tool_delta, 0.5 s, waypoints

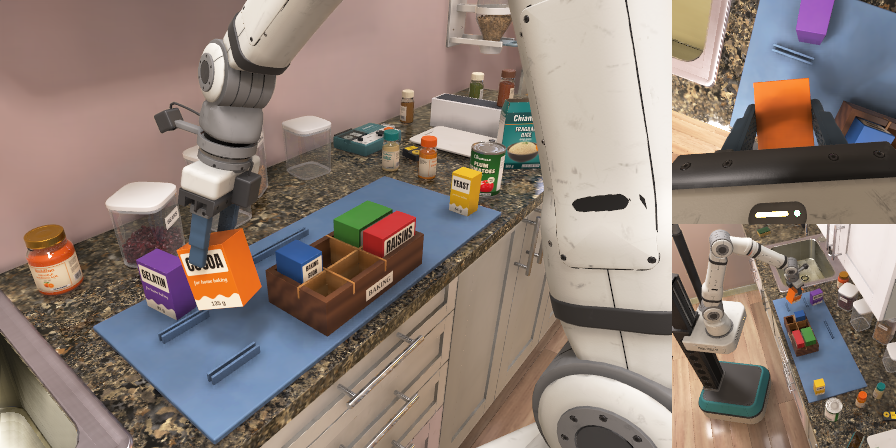R -170 335 555, -26 97 -4, 30 12 95, 55. Camera 503, -1 48 88, 100 2 0

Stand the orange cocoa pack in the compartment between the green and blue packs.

R477551460474492570498
